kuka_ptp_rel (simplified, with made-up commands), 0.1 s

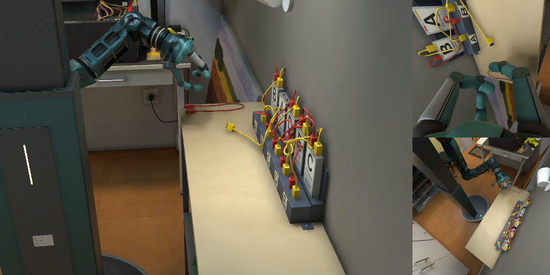R joints 60 0 121 -62 -76 -100, 152 -425 150, -5 -66 -75, 74 48 -48, 28, tips 0 16 118, 22 13 152, -22 13 153. Torso joints 670. Base. Camera -1161 -282 688, 87 -10 -48, -11 -99 0

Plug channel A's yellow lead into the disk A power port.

PTP_REL {A1 0.39, A2 0.77, A3 -0.37, A4 0.73, A5 -0.73, A6 -1.14}
GRIP(28.4)
